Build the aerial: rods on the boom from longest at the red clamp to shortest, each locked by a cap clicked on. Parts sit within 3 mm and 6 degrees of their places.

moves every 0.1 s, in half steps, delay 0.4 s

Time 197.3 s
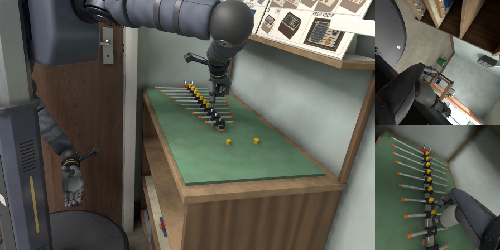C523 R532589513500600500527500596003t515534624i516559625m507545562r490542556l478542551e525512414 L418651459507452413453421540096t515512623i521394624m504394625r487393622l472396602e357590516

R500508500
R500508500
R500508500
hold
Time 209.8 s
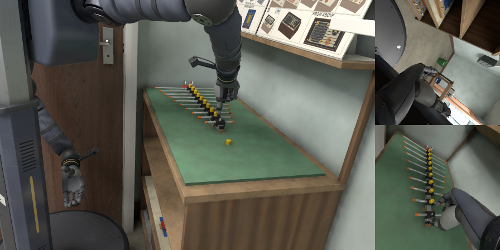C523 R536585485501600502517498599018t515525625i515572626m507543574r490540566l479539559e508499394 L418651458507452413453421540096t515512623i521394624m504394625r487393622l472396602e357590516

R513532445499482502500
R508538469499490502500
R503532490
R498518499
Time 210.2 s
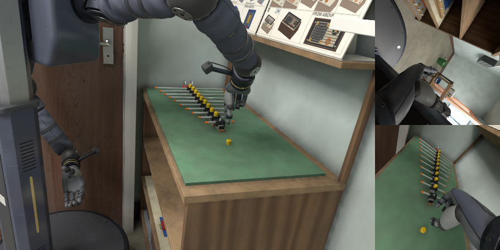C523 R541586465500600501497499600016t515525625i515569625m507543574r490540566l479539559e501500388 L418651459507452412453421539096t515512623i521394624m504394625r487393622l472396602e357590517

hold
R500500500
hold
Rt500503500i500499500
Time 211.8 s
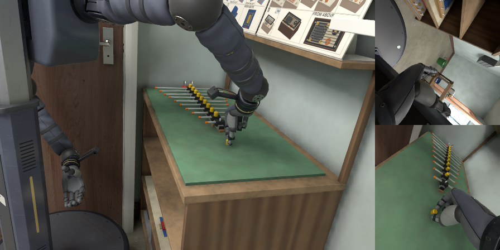C523 R542599461500600500492500600002t515535625i515562625m507543573r490540565l478539559e505504391 L418651459507452413453421540096t515512623i521394624m504394625r487393622l472396602e357590516

R494440543500514500500m500500497
R491462567500522500500m500500497r499500497l500500498
R488482582500528500500
R488496585500528500500m500500497r500501497l500500498
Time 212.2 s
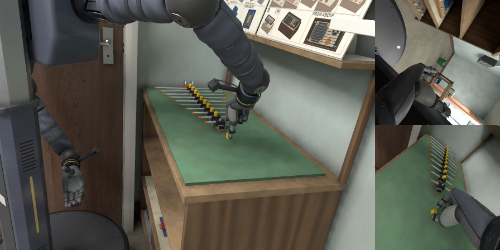C523 R542589463500600500496500600002t515536624i515561625m507544569r491540561l479540555e502501389 L418651459507452413453421540096t515512623i521394624m504394625r487393622l472396602e357590516

R488504582502528501500
R486508574502526501500i502488496m500500497r500501498l500501498
R490512555502518501500
R496516529501510498500
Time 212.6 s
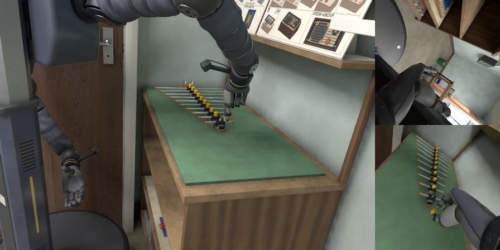C523 R540585479500600499513501599002t515536624i515561625m507544567r490540559l479540553e507498394 L418651459507452413453421540096t515512623i521394624m504394625r487393622l472396602e357590516

R499512509m500501499r500501499l500501499
R499506502500502500500
hold
hold
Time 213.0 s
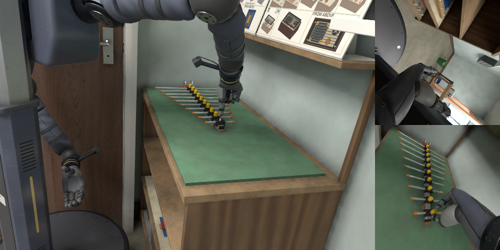C523 R538588491500600500526500597002t515536624i516561625m507544564r490541557l478541551e514501400 L418651459507452413453421540096t515512623i521394624m504394625r487393622l472396602e357590516

hold
R500500497501500498500
R501500496505500496500
R501504496505500496500
R501506498
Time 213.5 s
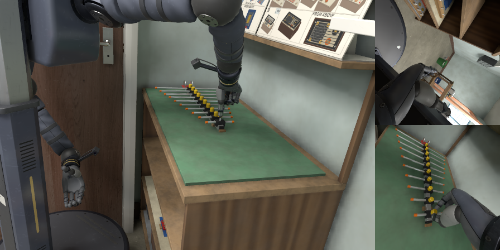C523 R537589491500600500527500596002t515536624i516561625m507545563r490542556l478542551e514501400 L418651459507452413453421540096t515512623i521394624m504394625r487393622l472396602e357590516

R502508501
R502510501
R500508500
R498508499
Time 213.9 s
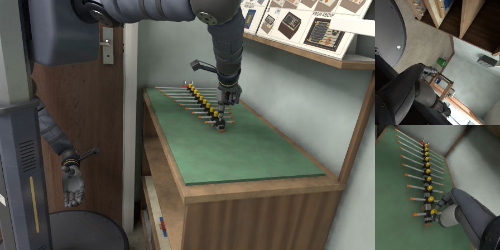C523 R538589490502600503527497596002t515536624i516561625m507545563r490542556l478542551e514501400 L418651459507452413453421540096t515512623i521394624m504394625r487393622l472396602e357590516

R500506500
hold
hold
Rt502511497i502489497r499501500
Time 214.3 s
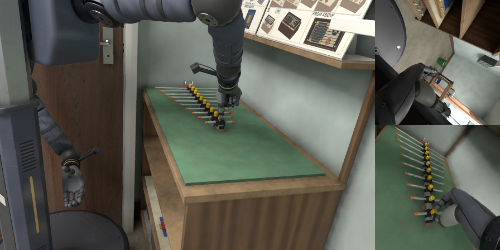C523 R538591490502600503527497596002t515536624i516561625m507545563r490542556l478542551e514502400 L418651459507452413453421540096t515512623i521394624m504394625r487393622l472396602e357590516

Rt501505499i501495499r500501500
R500498500t500499500i499500500r500499500
Rt500498500i500501500r500499500
Rt500497500i500503500
R500496500t500497500i500504500
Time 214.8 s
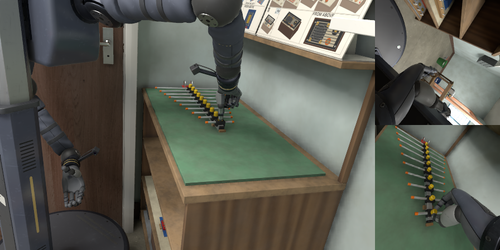C523 R538592490502600503527497596003t515535625i516562626m507545563r490543556l478542551e515502401 L418651459507452413453421540096t515512623i521394624m504394625r487393622l472396602e357590516

R500492500t500497500
R498484499t500496500i500501500m500499504r500499504l500500503
R498482496m500498507l500499503
R496486485m500498505r500499507l501498506e484494484
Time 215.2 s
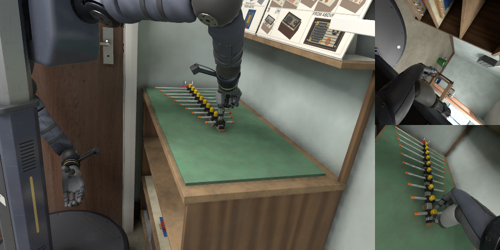C523 R538591490502600503527497596008t515532625i516565626m507545563r490542556l478542550e514502400 L418651459507452413453421540096t515512623i521394624m504394625r487393622l472396602e357590516

R494492474m499500506l500499503
R495498476m499501504r500500504l501498503
R495504486r500500502l501499503
R498514496m500500502r500500502
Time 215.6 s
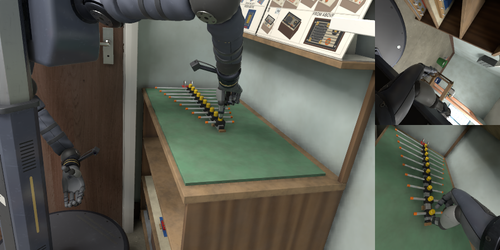C523 R537588488502600503527497596011t515528625i516566626m507542569r490540562l479540555e512500398 L418651459507452413453421540096t515512623i521394624m504394625r487393622l472396602e357590516

R500522500m500500502
R500532500i499500500r500500501l500500501
R500546497
R500546493i499505501
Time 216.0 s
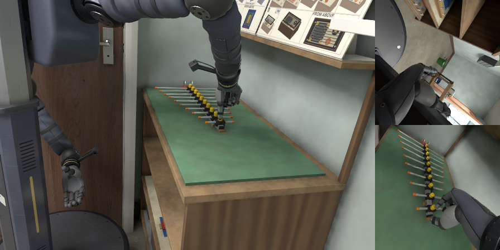C523 R537589486502600503527496596011t515528625i516565625m506543573r490540565l479539559e511499397 L418651459507452413453421540096t515512623i521394624m504394625r487393622l472396602e357590516

hold
Ri498509503
Ri498511504
R498538486t500495500i498517505
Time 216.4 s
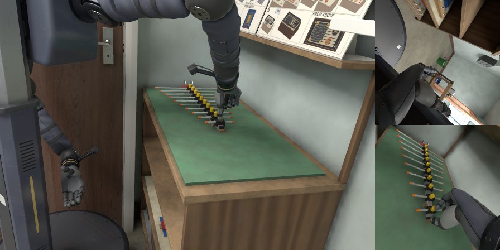C523 R537590487504600506527493596008t515528625i516559623m506543574r490540566l479539559e512500398 L417651458507452412453421540096t515512623i521394624m504394625r487393622l472396602e357590516

R498516486t500486500i498529504
R498494489t500479500i499541501
R502478497t500480499i500546496
R502464497i501522496
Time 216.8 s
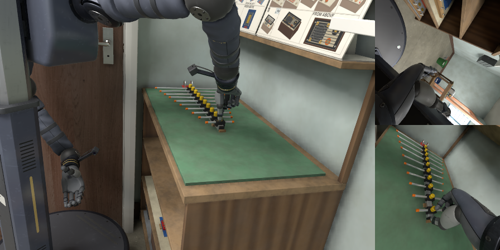C523 R537590487504600506527493596012t515526625i516562624m506543575r490540566l479539559e512500398 L417651459507452412453421539096t515512623i521394624m504394625r487393622l472396602e357590516

R489454470t500494500i500496501
R479450440497500500500i500486503e440458457
R477452419i500488502e422458451
R476460414498500503500e411466448
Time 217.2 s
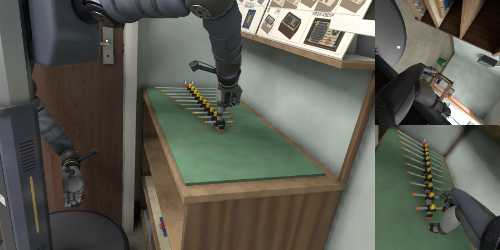C523 R537585485502600503527497596055t515504624i515605622m506543575r490540566l479539559e509497396 L418651459507452413453421540096t515512623i521394624m504394625r487393622l472396602e356591517

R477466419
R478470432
R483478451499500502500
R491488471
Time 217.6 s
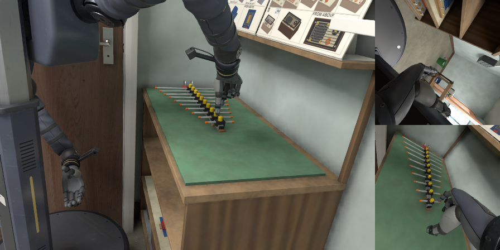C523 R532576469501600501527498596050t515503625i515591625m506543575r490540566l479539559e493488386 L418651458507452413453421540096t515512623i521394624m504394625r487393622l472396602e357590516

R498496489
R500500497
hold
hold
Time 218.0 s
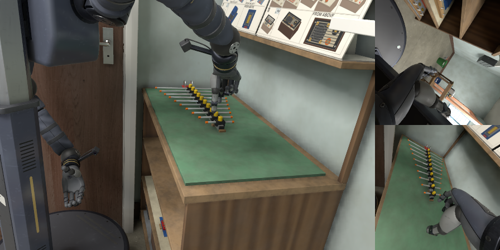C523 R528571458500600501527499596050t515503625i515591625m506543575r490540566l479539559e479487379 L418651459507452412453421540096t515512623i521394624m504394625r487393622l472396602e357590516

hold
hold
hold
hold
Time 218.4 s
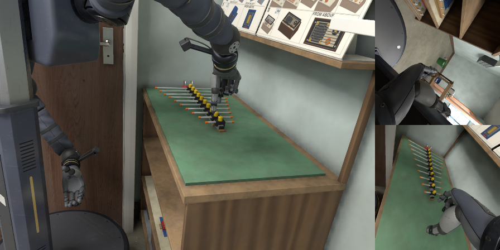C523 R528571458500600501527499596049t515503625i515591625m506543575r490540566l479539559e479487379 L418651459507452413453421540096t515512623i521394624m504394625r487393622l472396602e357590516

hold
hold
hold
hold
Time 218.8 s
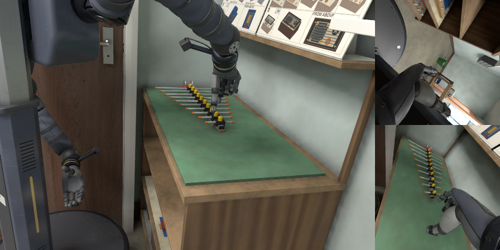C523 R528571458500600501527499596049t515503625i515591625m506543575r490540566l479539559e479487379 L418651459507452413453421540096t515512623i521394624m504394625r487393622l472396602e357590516

hold
hold
hold
hold
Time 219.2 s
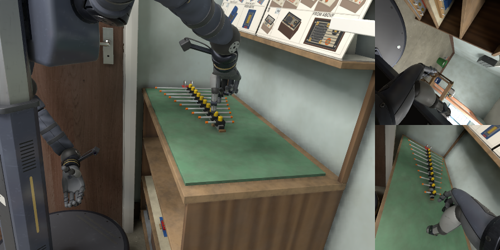C523 R528571458500600501527499596049t515503625i515591625m506543575r490540566l479539559e479487379 L418651459507452413453421540096t515512623i521394624m504394625r487393622l472396602e357590516

done
